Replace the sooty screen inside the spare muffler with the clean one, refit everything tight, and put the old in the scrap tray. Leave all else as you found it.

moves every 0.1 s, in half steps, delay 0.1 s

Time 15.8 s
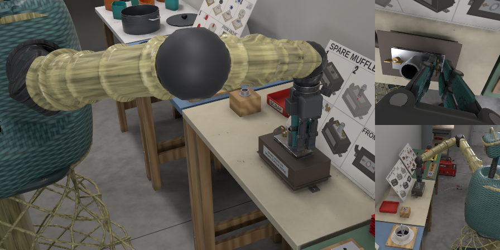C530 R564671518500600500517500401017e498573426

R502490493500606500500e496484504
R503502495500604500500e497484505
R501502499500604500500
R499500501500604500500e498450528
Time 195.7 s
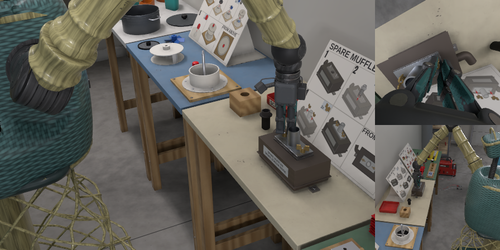C530 R556674539500600500532500595012e498525486

R495448512
R493442531e476476500
R490458557500500500540e487484522
R490480582500500500540e503490551
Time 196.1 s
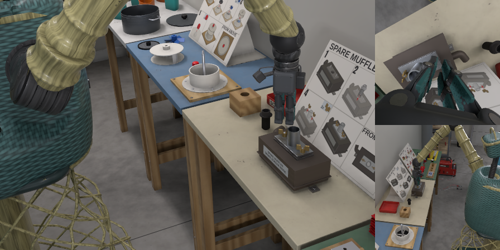C530 R555665542500600500532500595013e493521486

R487496597499500501537e509496570
R484498603e511500576
R483500601e510502574
R484500600e507502571
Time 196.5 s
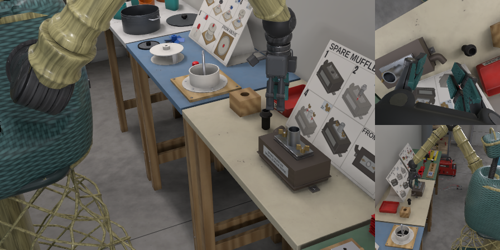C530 R552662561500600499532501595056e494519499

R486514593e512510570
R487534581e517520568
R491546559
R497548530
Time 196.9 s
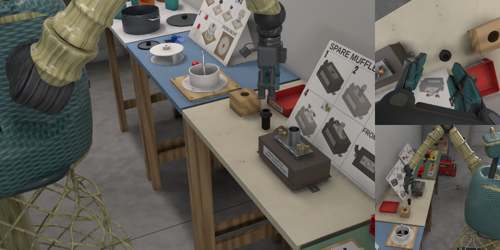C530 R549665581500600499532501595056e497522516

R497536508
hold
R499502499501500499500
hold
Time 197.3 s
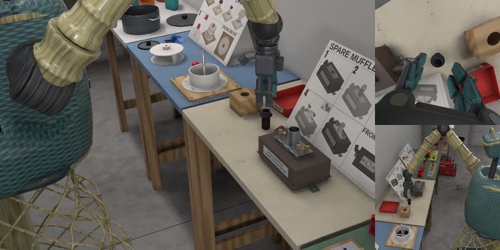C530 R549673585500600499532501595056e500525522

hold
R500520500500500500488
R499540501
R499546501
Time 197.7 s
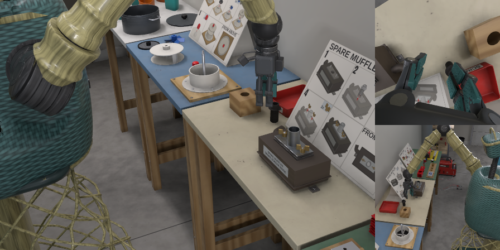C530 R549674585500600500532500595056e501526522

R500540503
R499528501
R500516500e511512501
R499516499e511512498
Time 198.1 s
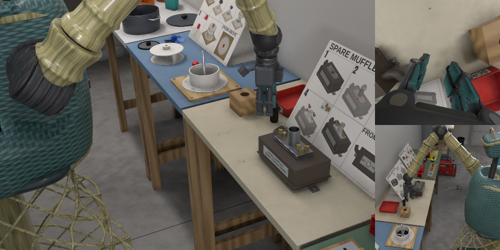C530 R549682585500600500532500595044e503530526

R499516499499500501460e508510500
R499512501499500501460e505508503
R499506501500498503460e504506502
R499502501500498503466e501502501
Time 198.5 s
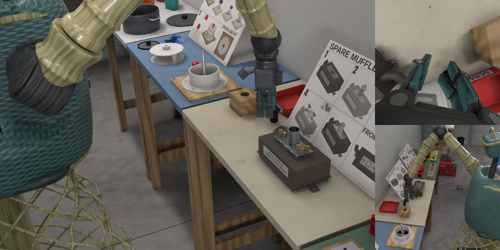C530 R549684585501600500533500595029e505531526

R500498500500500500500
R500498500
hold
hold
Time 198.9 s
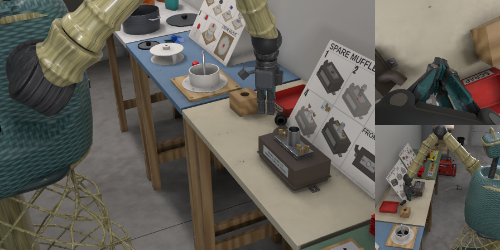C530 R549684585500600500532500595000e504531527

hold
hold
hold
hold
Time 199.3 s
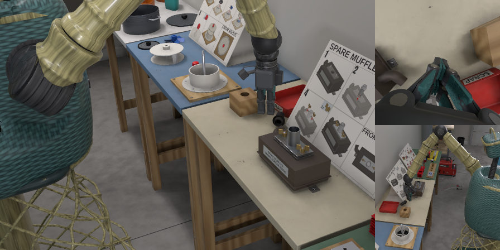C530 R549684585500600500532500595000e504531527

hold
R506496500500468500540e514512471
R511492498500434500540
R517492495500416500540
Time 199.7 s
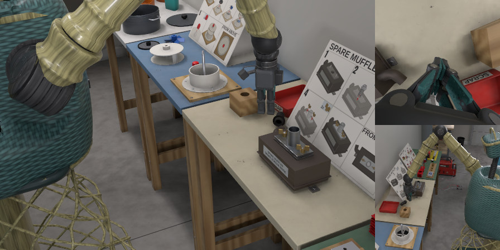C530 R549684585500600500523500597005e506532524

R519492494500412500535e532534434
R519490497499410499500e534538432
R517490498499410499500e529538436
R516492497500412500500e526540442
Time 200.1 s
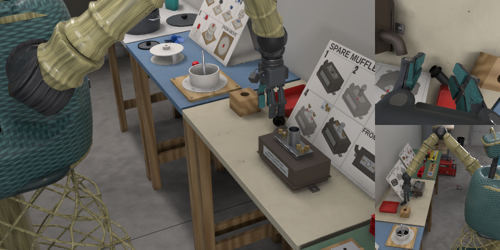C530 R553682584500600500460500592062e512538510

R517492495500412500500e523538447
R517490498500420500500e519534456
R514492498500432500500e515530465
R507496499500460500500e508518479
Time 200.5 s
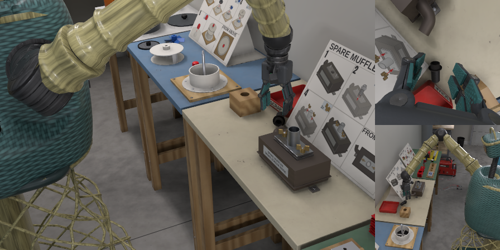C530 R557680583500600500413500549062e517546499

hold
hold
hold
R497516494499496499474
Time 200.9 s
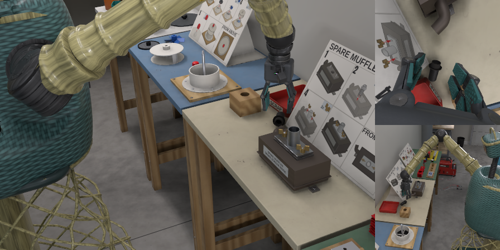C530 R558680583500600500406500533062e518549496

R496532487500492500500
R496542487500492500500
R496542490500494500500e513522499
R496542496500496500500e514524504
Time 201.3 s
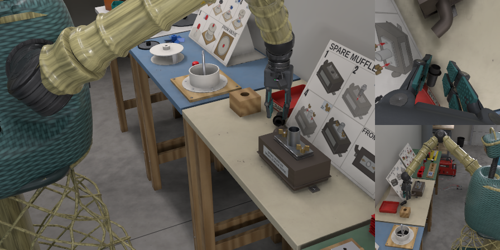C530 R557685581500600500404500529036e519551496

R499538499e511520509
R500530500e508514512
R500520500e505510506
R500508500e503506503
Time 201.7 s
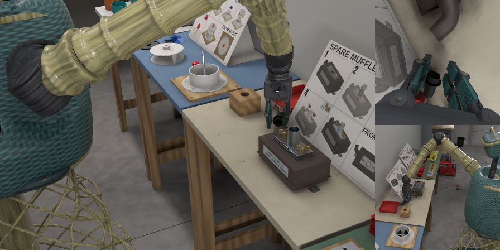C530 R557693580500600500404500527036e522555498

Re501502501
R499500501500500500464
R500500500
hold
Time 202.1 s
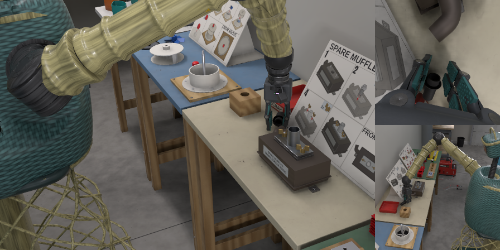C530 R557695580500600500404500527035e522556498

hold
hold
hold
R497480503
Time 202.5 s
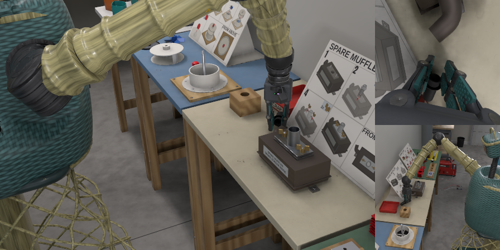C530 R557695580500600500404500527025e522556498

R494458503
R494440503e483470483
R495438510500502500500e484474488
R506452537500506500500e492484515
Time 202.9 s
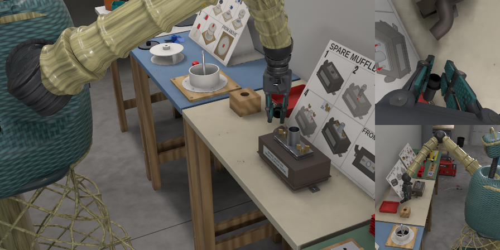C530 R556685581500600500404500528025e520552496

R515476565499510501500e504500550
R521492581499514501500e510510569
R525498582500520500500e510512574
R531498580501528499500e507514574
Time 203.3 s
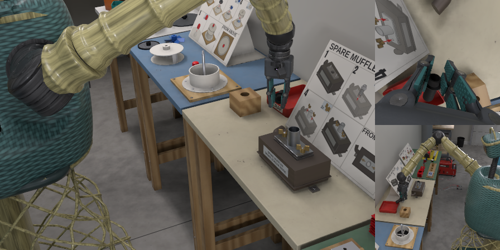C530 R560681594499600499407499536025e520551504

R535498576501538499500e504514574
R543500572501548499500e501514577
R549500566501556499500e500516575
R542500553500552497500e499516562
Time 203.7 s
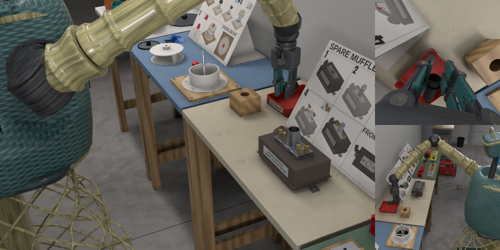C530 R568680610499600500422499563025e521554521

R532498536500540497500e497510545
R516498518501522499500
R505498506
hold
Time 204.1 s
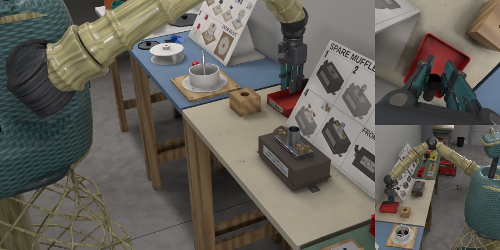C530 R574680617500600500440500580025e521557531

hold
hold
R500522500
R500544500
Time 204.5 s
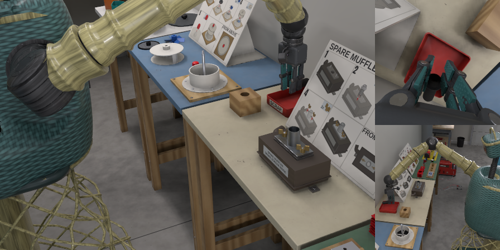C530 R574681617500600500440500580025e521557531

R500556500
R500550500
R497536500
R499520501
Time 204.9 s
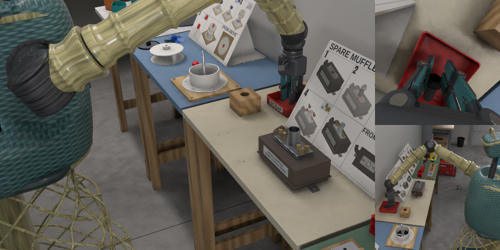C530 R574692617500600500440500580025e523562534

R500510500
R500506500500500500521
hold
hold
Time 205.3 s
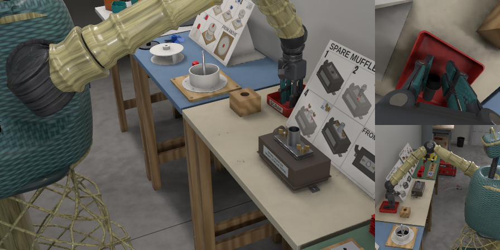C530 R574694617500600500440500580039e524564535

hold
hold
hold
R500472500e496486490
R497440500e491470481
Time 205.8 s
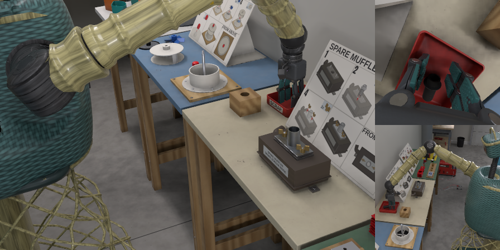C530 R574694617500600500440500580046e524564535

R485414495e482448473
R467410487500500500524e474434467
R445422477e467426463
R422440470e463428458
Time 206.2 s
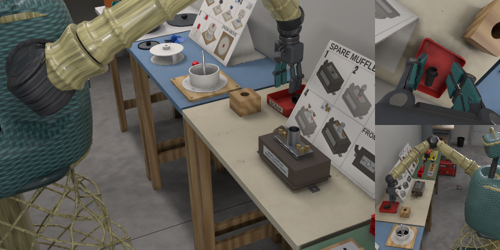C530 R570676615500600500440500580063e520554529

R411452464e460430458
R410458462e460434461
R425466470e466450468
R446476479e477468477
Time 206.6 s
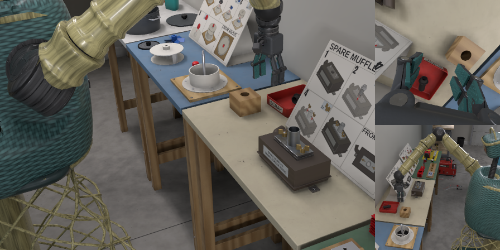C530 R552666607501600501440500580070e511538521

R472490490
R492498497
hold
hold
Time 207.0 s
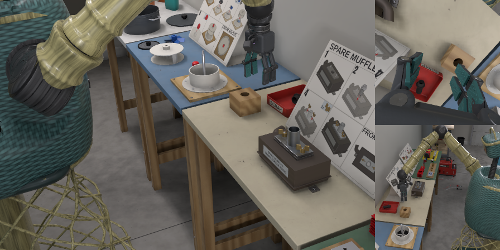C530 R547664605500600500440500580070e508533518

hold
hold
hold
hold
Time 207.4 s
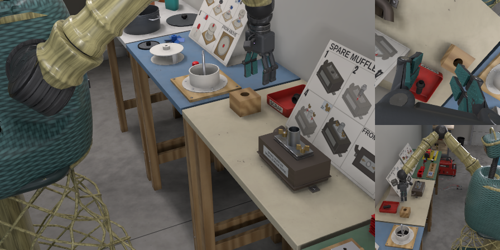C530 R546664605500600500440500580070e508534518

hold
hold
hold
hold
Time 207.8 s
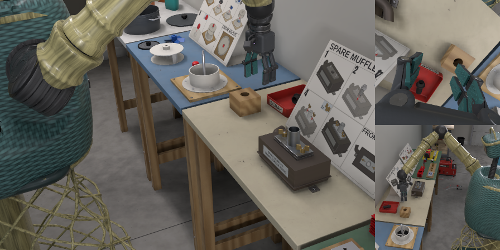C530 R546664605500600500440500580070e508534518

done
